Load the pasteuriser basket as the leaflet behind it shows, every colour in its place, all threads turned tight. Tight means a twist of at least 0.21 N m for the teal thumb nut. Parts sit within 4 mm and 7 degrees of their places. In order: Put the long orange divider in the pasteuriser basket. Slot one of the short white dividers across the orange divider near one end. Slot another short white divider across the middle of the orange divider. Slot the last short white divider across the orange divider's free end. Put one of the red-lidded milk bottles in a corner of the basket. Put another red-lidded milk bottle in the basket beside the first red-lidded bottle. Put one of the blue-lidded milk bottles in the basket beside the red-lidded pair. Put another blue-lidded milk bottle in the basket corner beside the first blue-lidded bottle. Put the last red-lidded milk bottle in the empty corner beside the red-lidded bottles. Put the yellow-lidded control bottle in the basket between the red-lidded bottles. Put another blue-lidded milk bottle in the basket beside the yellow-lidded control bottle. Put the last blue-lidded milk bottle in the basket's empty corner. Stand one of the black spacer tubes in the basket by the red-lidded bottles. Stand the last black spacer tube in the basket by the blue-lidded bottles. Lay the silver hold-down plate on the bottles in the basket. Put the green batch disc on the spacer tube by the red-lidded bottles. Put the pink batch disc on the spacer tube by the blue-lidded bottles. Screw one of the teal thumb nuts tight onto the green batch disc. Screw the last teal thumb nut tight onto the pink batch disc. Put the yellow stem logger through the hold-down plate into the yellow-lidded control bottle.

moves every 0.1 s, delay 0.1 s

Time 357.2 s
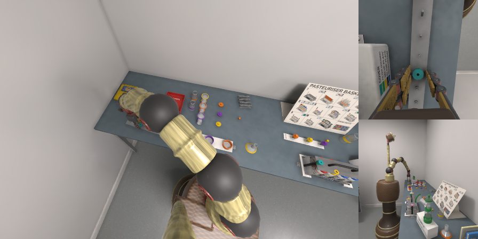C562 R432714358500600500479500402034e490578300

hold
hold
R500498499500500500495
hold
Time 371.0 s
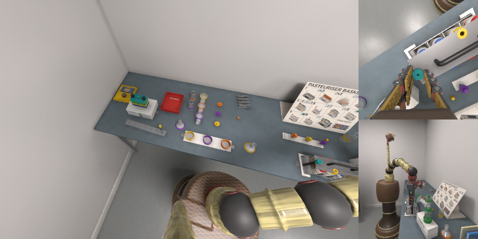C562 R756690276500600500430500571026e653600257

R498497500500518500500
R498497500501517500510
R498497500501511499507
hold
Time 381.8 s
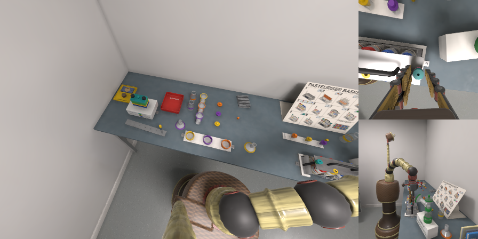C562 R756690276500600500600500503034e653600257

R497498499500442500500
R498497499500442500500
R498498499500443500500
R498498499500443499500
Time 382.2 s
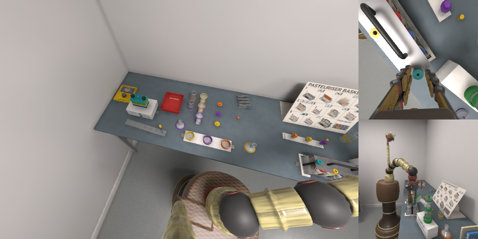C562 R756690276500600500566500575034e653600257

R497498499500446499500
R498497499500465500500
R498498499500486500500
hold
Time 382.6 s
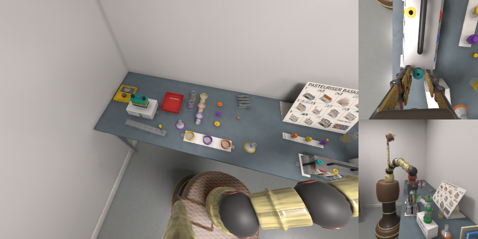C562 R756690276500600500511500599034e653600257

R497498500500500500489
hold
hold
R498498499
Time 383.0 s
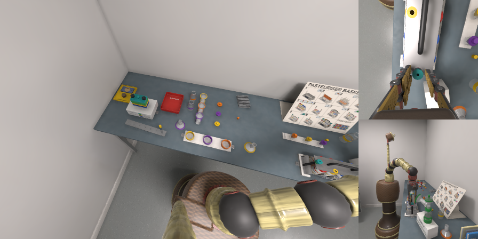C562 R756690276500600500511500599033e653600257

hold
hold
hold
hold
R498498499500523499504
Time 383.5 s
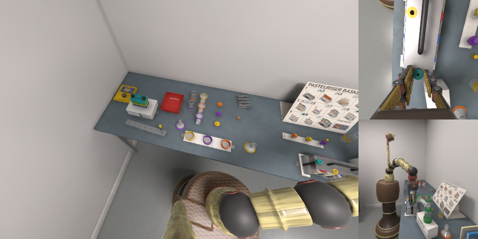C562 R756690276500600500511500599026e654600257

R498498499500545499500
R498498499500557500500
R498498499501557500500
R498498499501558500500
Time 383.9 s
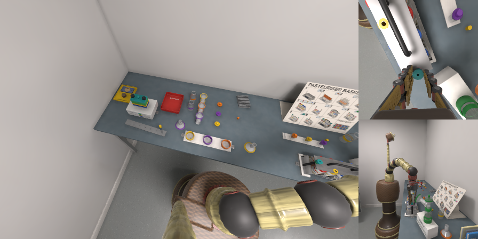C562 R756690276500600500565500576026e653600257

R498498499500558500500
R498498499500557500500
R498498499500557500500
R498498499501558500500
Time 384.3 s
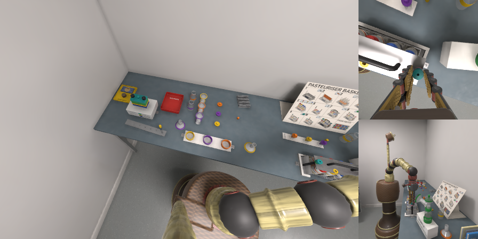C562 R756690276500600500600500505025e653600257

R498498499501558500500
R498498499500557500500
R498498499500557500500
R498498499501558500500
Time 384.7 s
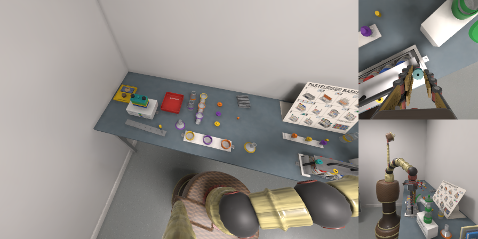C562 R756690276500600500572500431025e653600257

R497498500501558500500
R498497500501557500500
R498497500501557500500
R498497500501558500500
